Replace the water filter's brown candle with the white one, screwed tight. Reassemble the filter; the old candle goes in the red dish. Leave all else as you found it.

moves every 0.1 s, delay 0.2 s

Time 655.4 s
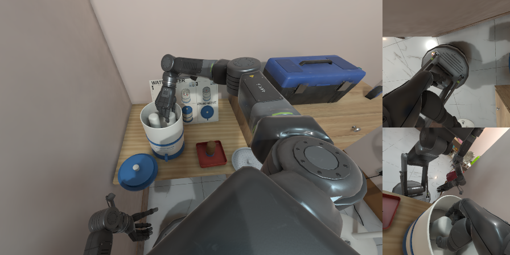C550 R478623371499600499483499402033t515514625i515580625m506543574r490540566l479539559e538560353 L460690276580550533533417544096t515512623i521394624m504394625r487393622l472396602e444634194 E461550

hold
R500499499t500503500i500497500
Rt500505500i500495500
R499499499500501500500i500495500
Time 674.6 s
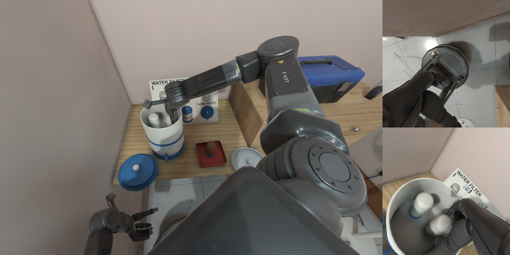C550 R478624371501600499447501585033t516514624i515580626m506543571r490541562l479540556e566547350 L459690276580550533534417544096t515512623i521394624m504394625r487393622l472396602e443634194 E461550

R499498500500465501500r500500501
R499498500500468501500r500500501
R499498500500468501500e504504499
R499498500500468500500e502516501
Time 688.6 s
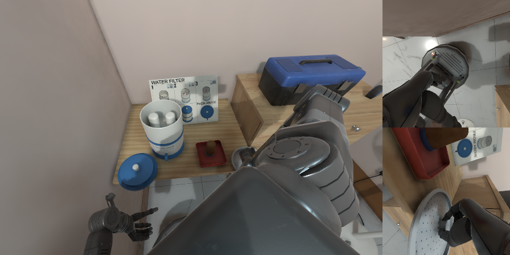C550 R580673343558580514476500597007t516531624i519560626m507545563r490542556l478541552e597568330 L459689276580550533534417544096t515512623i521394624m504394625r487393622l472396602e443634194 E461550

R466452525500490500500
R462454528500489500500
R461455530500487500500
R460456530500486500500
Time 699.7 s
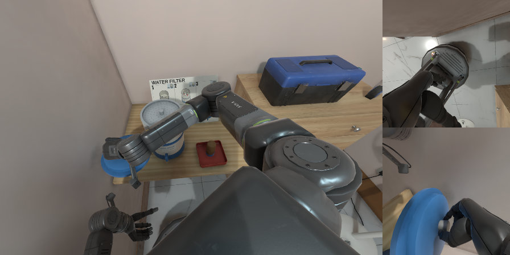C550 R433621327491577564401500486011t516529624i516565625m507544563r490542557l478541552e523574348 L460690276580550533534417544096t515512623i521394624m504394625r487393622l472396602e444634194 E461550

R518446516500507500500
R528459531500508500500
R536471543500508500500e545482510
R539480548500508500500e552484508
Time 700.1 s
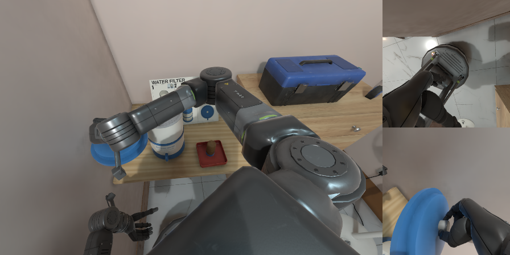C550 R438600330497576564400500495011t516529624i516565625m507545562r490543556l478542551e526564351 L460689277580550533533417544096t515512623i521394624m504394625r487393622l472396602e445634195 E461550

R540485551500507500500
R539489551500506500500
R539492550500506499500
R538495549500506500500
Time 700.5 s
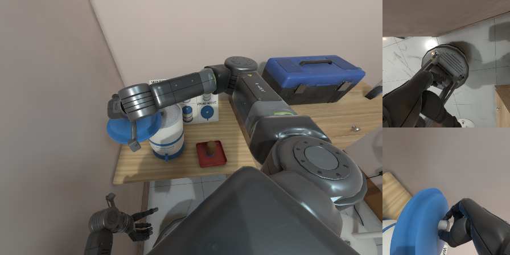C550 R452593348503577564400500505011t516529624i516565625m507545562r490543556l478542551e546559353 L459690276580550533534417544096t515512623i521394624m504394625r487393622l472396602e444634194 E461550

R534501543501505500500
R526509533501504500500
R515511519
R506507508
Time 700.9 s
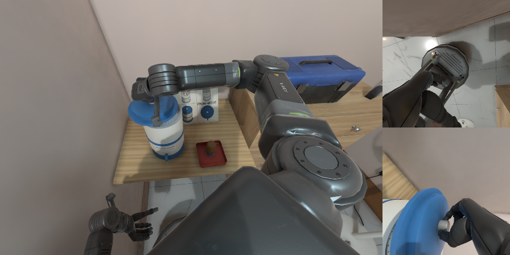C550 R465592366508576564401500512011t516529624i516565625m507545562r490543556l478542551e562559351 L459690276580550533534417544096t515512623i521394624m504394625r487393622l472396602e444634194 E461550

hold
hold
hold
hold
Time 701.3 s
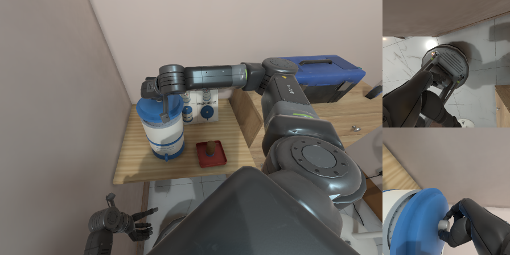C550 R468595370509576564401500513011t516529624i516565625m507545562r490543556l478542551e564560350 L459690276580550533534417544096t515512623i521394624m504394625r487393622l472396602e444634194 E461550

hold
hold
R499498498
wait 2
R496512499e499501501
R495524499
R495529499
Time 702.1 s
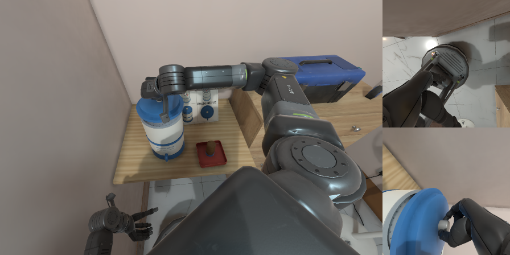C550 R468595369509576564401500513011t516529624i516565625m507545562r490543556l478542551e564560350 L459690276580550533534417544096t515512623i521394624m504394625r487393622l472396602e444634194 E461550

R497522500
R499516499
R500512499
R500507498
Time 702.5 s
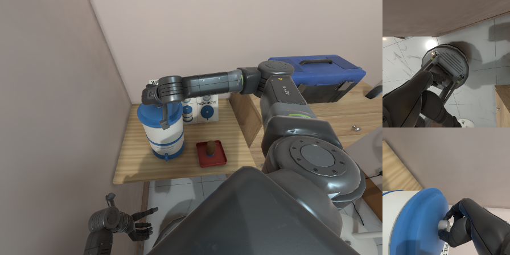C550 R467605370509576564401500513011t516529624i516565625m507545562r490543556l478542551e563563350 L459689276580550533534417544096t515512623i521394624m504394625r487393622l472396602e444634194 E461550

hold
hold
hold
Rt502518494i502482494
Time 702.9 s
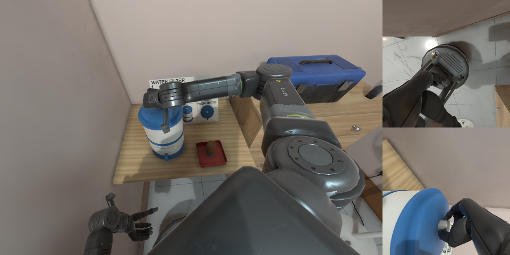C550 R467607370509576564401500513012t516528624i515565625m507545562r490543556l478542551e563564350 L459689276580550533534417544096t515512623i521394624m504394625r487393622l472396602e444634194 E461550

R499499499t501506499i501494499
R499498499t500499500i500501500
R499497499t500499500
R499493496t500499500i500502500
R499488491t500498500i500502500
R499478483t500494500i500505500m500499502r500499501l500499501
R501471476t500489500i500510500m500498506r500499502l501497503
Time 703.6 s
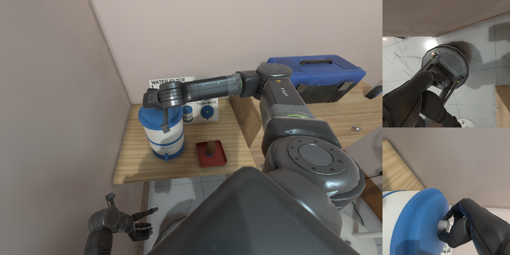C550 R466605368509576564401500513016t516526625i516568626m507545562r490543556l478542551e563563350 L459689276580550533534417544096t515512623i521394624m504394625r487393622l472396602e444634194 E461550

R503464472t500486500i500515500m500498507r500498506l501498506
R507463471i500511500m499499507r500499504l501499504
R510463472m499500506r500499507l500500502
R512465474r500499505l500500502
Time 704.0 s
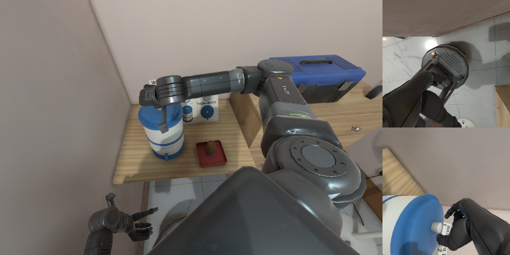C550 R467595361508576564401500513033t516514625i515580626m507543569r490541560l479540555e562559351 L459689276580550533534417544096t515512623i521394624m504394625r487393622l472396602e444634194 E461550

R511471479r500499503e500482500
R508479485m500500501r500500502e500485500
R504489493r500500501l500500502e501492500
R501496497t499500500
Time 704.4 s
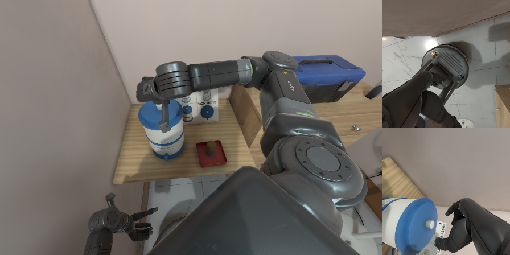C550 R472584352508576564401500513038t516510625i515583626m506543573r490540565l478540557e562554351 L459690276580550533534417544096t515512623i521394624m504394625r487393622l472396602e444634194 E461550

hold
Rl501500501
hold
hold
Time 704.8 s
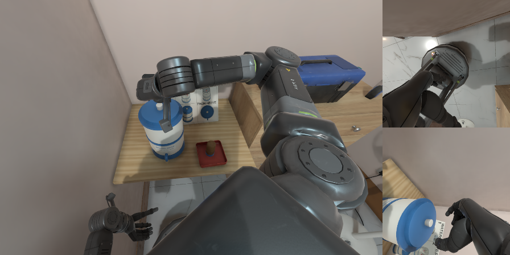C550 R473582351509576564401500513038t515510625i515583626m506543574r490540566l478540559e562553351 L459690276580550533534417544096t515512623i521394624m504394625r487393622l472396602e444634194 E461550

hold
hold
hold
hold
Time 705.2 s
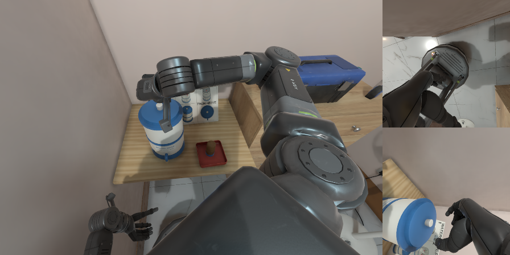C550 R473582351509576564401500513038t515510625i515583626m506543574r490540566l479540560e562553351 L459690276580550533534417544096t515512623i521394624m504394625r487393622l472396602e444634194 E461550

hold
hold
hold
hold
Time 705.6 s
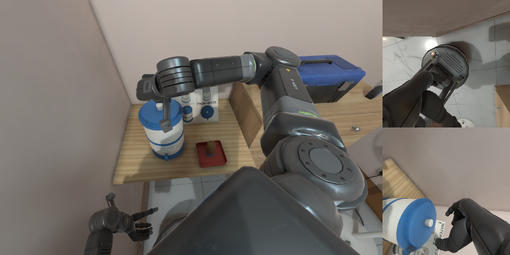C550 R473582351509576564401500513038t515510625i515583626m506543574r490540566l479540560e562553351 L459690276580550533534417544096t515512623i521394624m504394625r487393622l472396602e444634194 E461550

done
